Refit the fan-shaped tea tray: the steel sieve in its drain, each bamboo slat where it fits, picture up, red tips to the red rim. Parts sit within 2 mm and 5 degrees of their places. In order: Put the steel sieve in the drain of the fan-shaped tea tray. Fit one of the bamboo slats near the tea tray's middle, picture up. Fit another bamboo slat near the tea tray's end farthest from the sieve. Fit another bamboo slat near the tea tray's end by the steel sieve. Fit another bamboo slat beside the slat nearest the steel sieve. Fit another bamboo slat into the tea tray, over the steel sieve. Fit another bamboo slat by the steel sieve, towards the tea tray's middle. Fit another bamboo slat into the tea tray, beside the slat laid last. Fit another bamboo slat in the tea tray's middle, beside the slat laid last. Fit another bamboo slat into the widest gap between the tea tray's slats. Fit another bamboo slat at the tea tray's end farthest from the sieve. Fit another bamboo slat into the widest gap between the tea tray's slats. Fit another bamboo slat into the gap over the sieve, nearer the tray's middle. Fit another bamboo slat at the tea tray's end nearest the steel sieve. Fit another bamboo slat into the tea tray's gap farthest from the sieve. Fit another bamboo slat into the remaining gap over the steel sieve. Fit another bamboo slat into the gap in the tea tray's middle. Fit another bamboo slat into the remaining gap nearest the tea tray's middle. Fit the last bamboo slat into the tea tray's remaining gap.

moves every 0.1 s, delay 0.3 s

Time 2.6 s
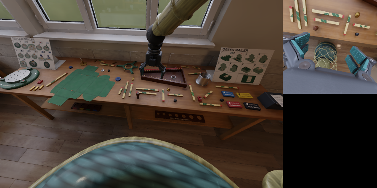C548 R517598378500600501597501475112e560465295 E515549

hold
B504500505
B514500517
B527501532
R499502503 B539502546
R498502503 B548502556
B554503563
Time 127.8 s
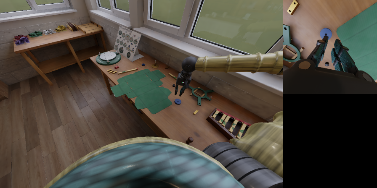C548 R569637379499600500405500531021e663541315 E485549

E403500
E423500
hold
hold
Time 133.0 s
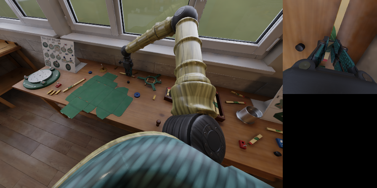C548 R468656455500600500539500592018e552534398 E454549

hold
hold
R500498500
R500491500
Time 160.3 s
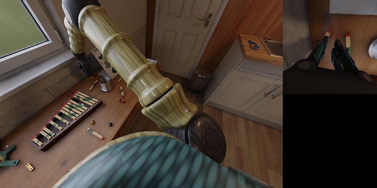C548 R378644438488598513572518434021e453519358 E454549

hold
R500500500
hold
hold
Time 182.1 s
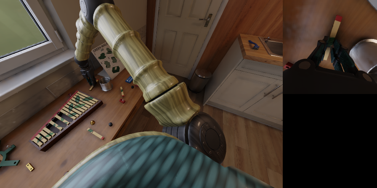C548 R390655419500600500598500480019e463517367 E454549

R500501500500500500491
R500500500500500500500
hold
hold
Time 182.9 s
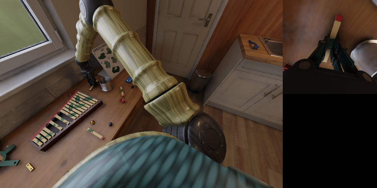C548 R390656419500600500598500479016e462518367 E454549

R497466485500495500500
R493470470500488500500e507474487
R490477457499481500500e506476486
R489485450499477499500e502479485
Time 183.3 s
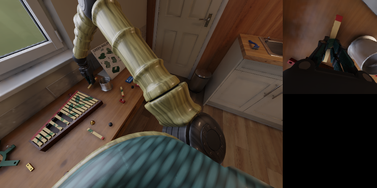C548 R389645415500600501598500482016e465510363 E454549

R489492447500477499500e499484485
R488497446500477500500e497487485
R488499446499476500500
R488499447499476500500
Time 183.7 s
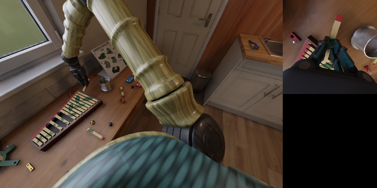C548 R386638397500600501599500510016e466502358 E454549

R488500447499477500500
R488500446499477500500
R489500446499477500500
R489499447499477500500e492497489
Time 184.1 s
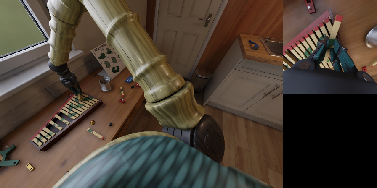C548 R381638373500600501589500545016e464496351 E454549

R489499450499478500500e492498490
R491500455499480500500e492499490
R492501462500483500500e492501491
R493503470500487500500e493503494
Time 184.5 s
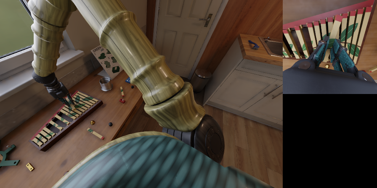C548 R376638350500600500568500573016e460494344 E454549

R495505478499490500500e493504496
R497507487499494500500
R499507494500496500500
R500508498
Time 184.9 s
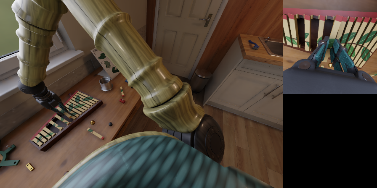C548 R373639334500600501548499588016e456494340 E454549

R500508500
R500505500
hold
hold
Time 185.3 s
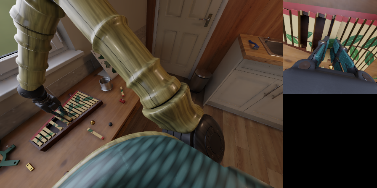C548 R372642331500600500544500590016e453496339 E454549

R500500500
hold
hold
hold
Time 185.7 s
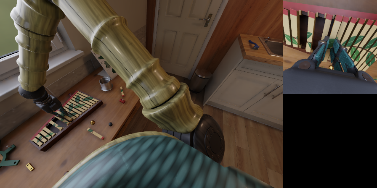C548 R372643331500600500544500590016e453497339 E454549

R499502499500500501500
R499505499
R500506500500499501500
R500506500
R500505500
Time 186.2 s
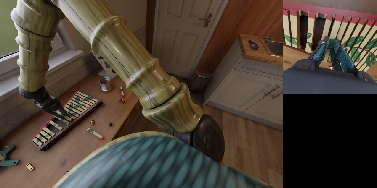C548 R372644331499600500544500590016e452497339 E454549

R500503500
hold
R501500499
hold
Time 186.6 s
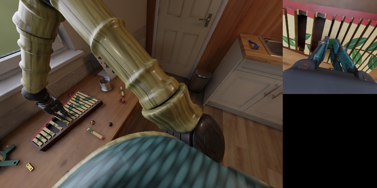C548 R372646331499600500543500590016e451498339 E454549

R500500500
hold
hold
hold
hold
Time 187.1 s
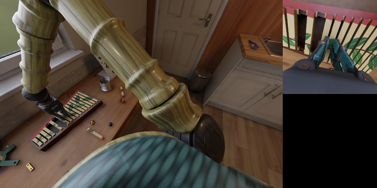C548 R372646331499600500543500590016e451498339 E454549

hold
R499500500500500500510
R500500500500500500503
R501499500
R503493498
R508487496
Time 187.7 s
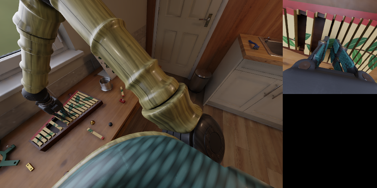C548 R372646331499600500543500590019e451498339 E454549

R521487491
R533492486500501500500e515479493
R542496482e516477491
R548498479500500499500e515477487
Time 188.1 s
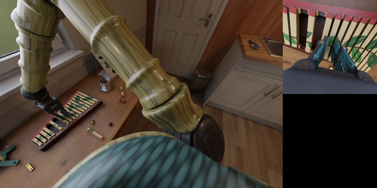C548 R374643331499600500543500590019e453496338 E454549

R551499478500500499500e514477484
R550499478
R549500479
R548501479
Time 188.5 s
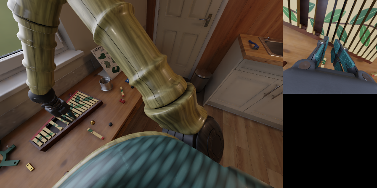C548 R392642323499600501543500590019e460485333 E454549

R542503481499501499500
R535505485
R527510489
R519513492500500499500
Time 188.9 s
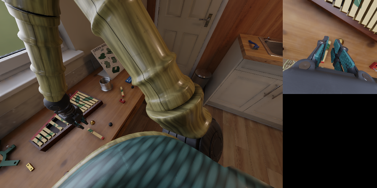C548 R414642314499600501544500590019e465476323 E454549

R510514495
R504514498
R502513499
R501510500
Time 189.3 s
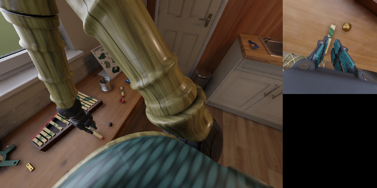C548 R427647309499600500544500590019e461475315 E454549

R500506500
hold
hold
hold
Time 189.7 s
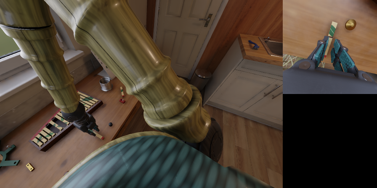C548 R428652309500600500544500590019e457478313 E454549

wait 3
R499501498
R499504497
R499505497
R499505498
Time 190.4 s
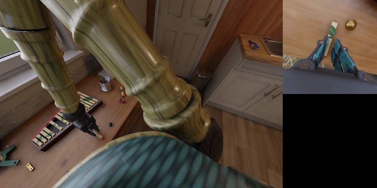C548 R428652309500600500544500590019e456478313 E454549

R500506499
R500508500
R500506500
R500503500
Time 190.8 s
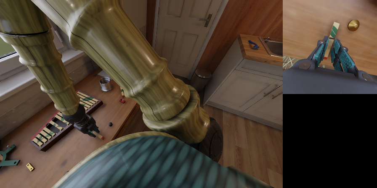C548 R427654307500600500544500590019e454480312 E454549

R500501500
R500501500500501500491
hold
hold
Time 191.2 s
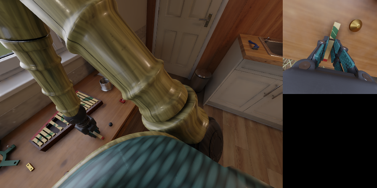C548 R427657307500600500544500590019e451482311 E454549

hold
R500498500
R500491500500500500494
R499483500500499500500e518488509
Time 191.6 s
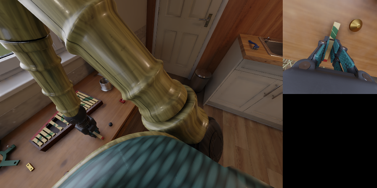C548 R427657307500600500545500589016e451482311 E454549

R494474501500498500500e527484516
R487469503500493500500
R480474505500478499500
R475482506499462499500
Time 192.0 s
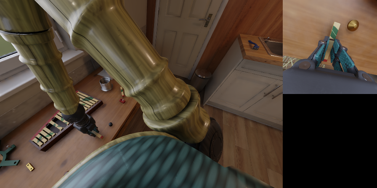C548 R426650308500600500544500590016e458477314 E454549

R472489507499455500500
R471493508499453501500e513523552
R470495507499453500500e509529550
R470498507500454500500e505531543
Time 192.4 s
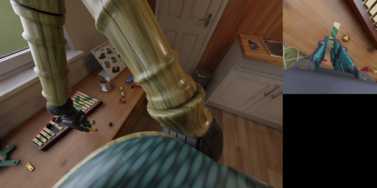C549 R416641310501600500496500600016e469478332 E454549

R469500507500454501500
R470500507499454501500
R470500507499454500500
R470500507499453500500e495533526
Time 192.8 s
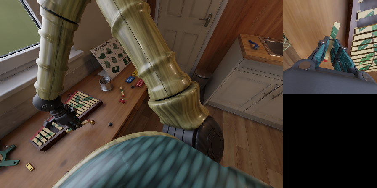C548 R404639313501600500438500578016e471488348 E454549

R470501507500453501500e494533523
R470501507500454501500e494532519
R470500507499453501500e492531515
R469500507499453500500e491530512
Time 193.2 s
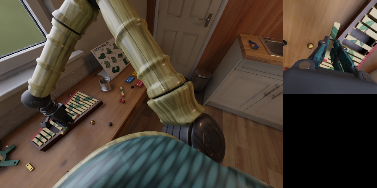C548 R390639316501600500402501518016e470503362 E454549

R470501507500454501500e490529510
R472501506500456501500e490526507
R476502505500462501500e491522505
R481504504500470500500
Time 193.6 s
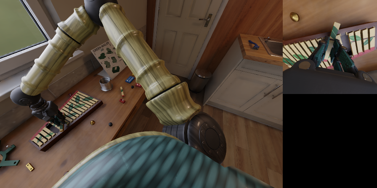C548 R377639319501600500414501449016e466517369 E454549

R489505502500481500500
R495506501500490500500
R498506500500496501500
R500507500
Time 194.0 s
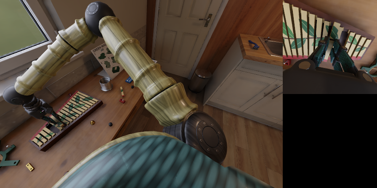C548 R367640322501600500451501413016e462527371 E454549

R500506500500499500500
hold
hold
hold
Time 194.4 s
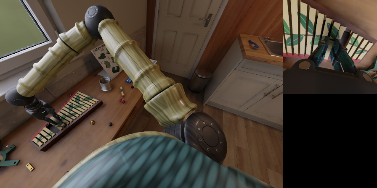C548 R366643322500600500456500410016e460530371 E454549

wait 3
R501501500500501500500
R502503500
R502505499
R501505499
R499504500
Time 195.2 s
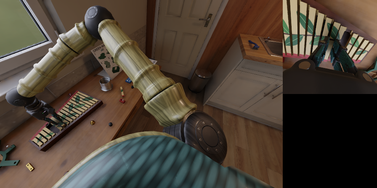C548 R367644322500600500456500410016e460530371 E454549

R499503500
hold
R500500500
hold
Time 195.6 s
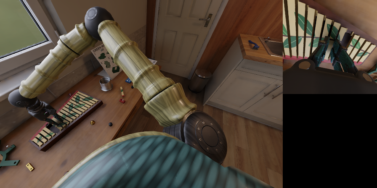C548 R367646322500600500456500410016e459531371 E454549

hold
R500500500500500500510
R500500500500500500503
R501496500
R502488501500502500500e506494502
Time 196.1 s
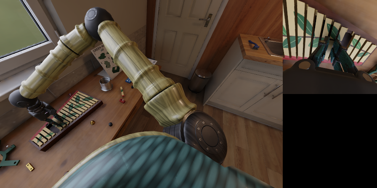C548 R367646322500600500456500410016e460531371 E454549

R509483507500504500500e515491507
R521485516500506500500e524488512
R532490525500508500500e533487517
R538494531500509500500e539489520
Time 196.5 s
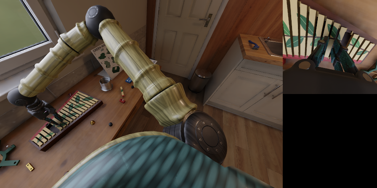C548 R368642323500600500453500412019e463529373 E454549

R542499533500510500500e542492521
R543500533500510499500e544493520
R543500533500510499500e544494518
R542499533500510499500e545495516
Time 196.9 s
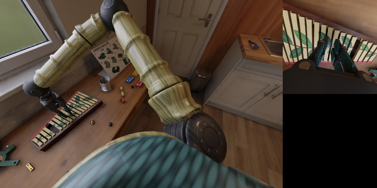C548 R384639336499600500442500419019e480524381 E454549

R542500534500510499500e546496515
R542500534500510499500e547497513
R543500533500511499500e548498511
R543500532500511499500e549500510
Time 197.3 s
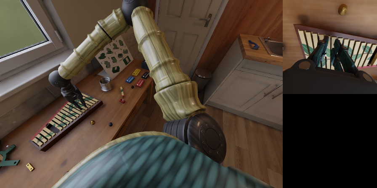C548 R401639349500600500431500427019e495522387 E454549

R542499533501510500500e549500508
R542499534501510500500e551503507
R542500533500510499500e549505505
R542500533500510499500e549505503
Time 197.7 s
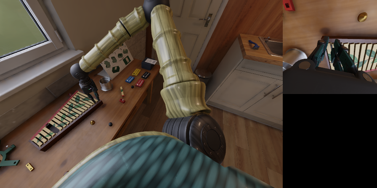C548 R422639367499600500419499441019e522521394 E454549

R541500533501510499500e549507501
R540500532501510499500e547508499
R537503529500509499500e542510499
R532506525500508499500e534510499
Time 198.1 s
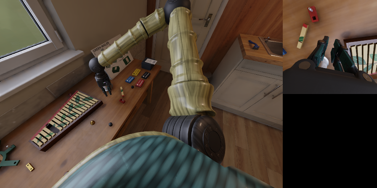C548 R438639380499600500412499453019e540523396 E454549

R525511520500507499500e524510499
R518515515501506499500e515509500
R512516510501504499500
R506516505501502500500
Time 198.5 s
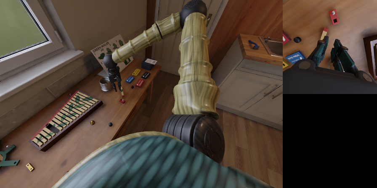C548 R454642392500600499406499465019e559528396 E454549

R502514501500501500500
R501512499
R500509499
hold
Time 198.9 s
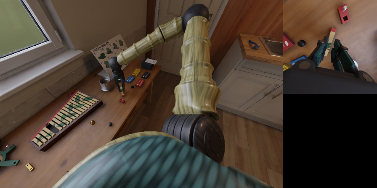C548 R458649396500600500405500470019e563532396 E454549

hold
hold
hold
hold
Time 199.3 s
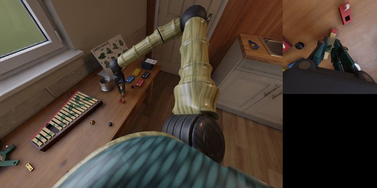C548 R459652396500600499405500470019e562533397 E454549

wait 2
R499504500501501500500
R499508500501502500500
R499509500
R499508500
R500505500
